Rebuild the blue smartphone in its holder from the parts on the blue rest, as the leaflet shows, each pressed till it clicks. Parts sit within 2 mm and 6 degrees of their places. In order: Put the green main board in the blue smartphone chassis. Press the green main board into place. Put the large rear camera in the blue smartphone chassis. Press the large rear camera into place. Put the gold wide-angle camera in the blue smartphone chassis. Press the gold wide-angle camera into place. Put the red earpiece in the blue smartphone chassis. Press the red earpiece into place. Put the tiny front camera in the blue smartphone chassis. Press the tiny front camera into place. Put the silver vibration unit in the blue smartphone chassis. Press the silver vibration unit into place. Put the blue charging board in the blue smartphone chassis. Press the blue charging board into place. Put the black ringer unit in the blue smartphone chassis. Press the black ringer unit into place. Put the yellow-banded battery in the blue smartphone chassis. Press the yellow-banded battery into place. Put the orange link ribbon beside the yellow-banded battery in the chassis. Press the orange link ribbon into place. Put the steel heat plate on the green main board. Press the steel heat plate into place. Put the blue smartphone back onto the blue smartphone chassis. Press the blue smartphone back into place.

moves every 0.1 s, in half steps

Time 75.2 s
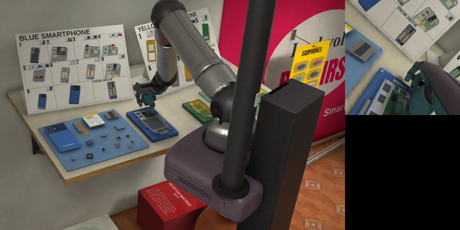C532 R496752668500600500448500586030t516516607i516578607m506543574r490541564l479539559e510627599

R500518500r500499501
R501502502
R501484502t500499501
R501462502e514466492
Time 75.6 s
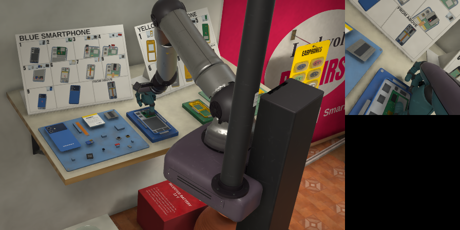C532 R496752669500600499448501586030t516516607i516578607m506543574r490540565l478539559e511627599

R500452500
R501460497
Rr500500501l500500501
hold
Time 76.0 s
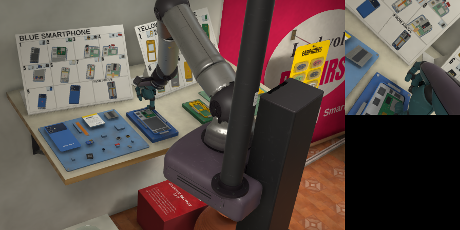C532 R496746669500600500448500586030t516515608i516578607m506543574r490540566l478539559e513621598

hold
R492498479501490502500t501504499i501494500
R484498457501480502500t501511499i501488501
R471498430501472502500
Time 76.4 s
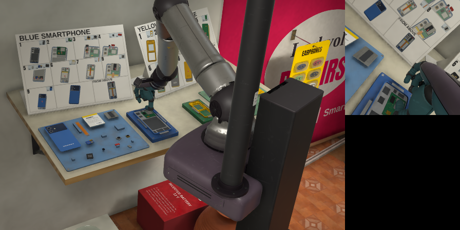C532 R494746665499600500443499582020t516522607i517570608m506543574r490540566l478539560e512621597

R463498414503470501500t501510499i501493500
R459498404503470501500t501506500i501495500
R457498399501470504500t501504500
R457498399501470504500t500499500i500499499e471482464
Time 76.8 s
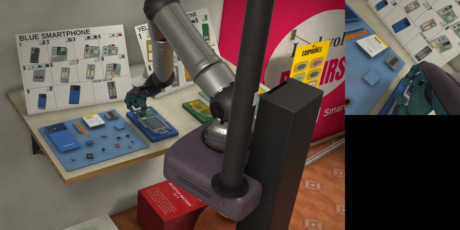C532 R487746650498600501430497571009t517530607i518564608m506543574r490540566l478539560e505618591

R457498399501470502500t500497499i501496498m500500499r500500499l501501499
R455500399501468502500t500501500i500499500m500500501r500499500l501500500
R456500401501468502500t500500499i500499500m500500501r500500499
R461508408501468502500t500504499i500497499m500500498r500500498l500500498
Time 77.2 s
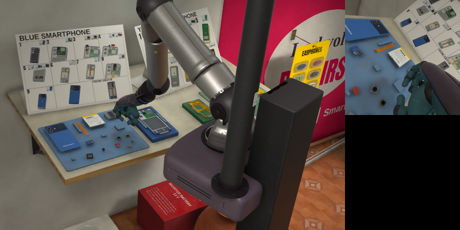C532 R479746633497600502418496557009t517529606i518562607m506543574r490540566l479539560e500615584

R468516420501470502500t500501500i500499500m500501500r500501500l500501500
R479522444501480502500t500503499i500498499m500500498r500500499l500500499
R488524468t500500501i499502501m500500502r500500502l500500501
R497518486
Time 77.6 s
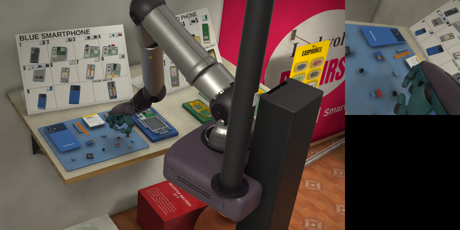C532 R475749625496600502412495548006t517531606i518561607m506543573r490540565l478539559e496617581

Rr500500501
hold
hold
hold
R502510499500498500500
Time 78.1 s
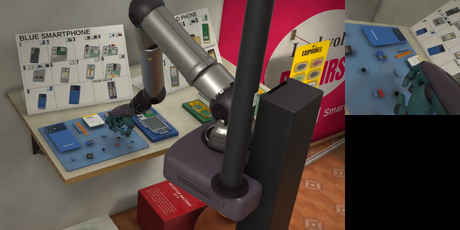C532 R475750624495600502412495548007t517531606i518563608m506543574r490540566l478539559e495618582

R503522501
R503528501
R503526501
R502518499e500516511
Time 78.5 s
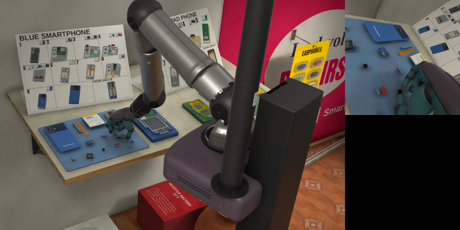C532 R475755624496600502412495547007t517531606i518563608m506543574r490540566l478539559e494622583

R502512499
hold
R502504499
hold
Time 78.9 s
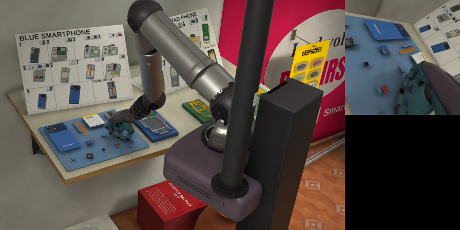C532 R475756624496600502412495547007t517531606i518563608m506543574r490540566l478539559e495623584

hold
R502498499
hold
Rt500505500i500495500
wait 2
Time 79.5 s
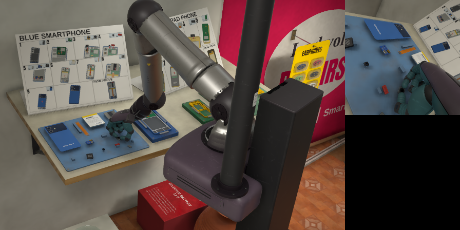C532 R475756624496600502412495547003t517534607i518560608m506543574r490540566l478539559e495624584

Rt500499500i500499500
Rt501500498i501497498m500500499r500500499
Rt501502498i501496498m500500497r500500497l501500497
R502496499
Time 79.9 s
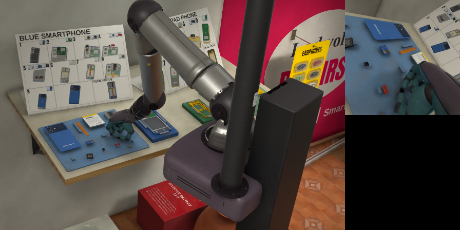C532 R475756624496600502412495547003t518533606i519559608m506544573r490540564l479539558e495624584

R502488499t500504499i500496499m500500497r500500497
R503474501t500504498m500500497r500500497l501500498
R504462505m500500497l500500498
R507454512500492500500i501496498m500500497r500500497l500500498
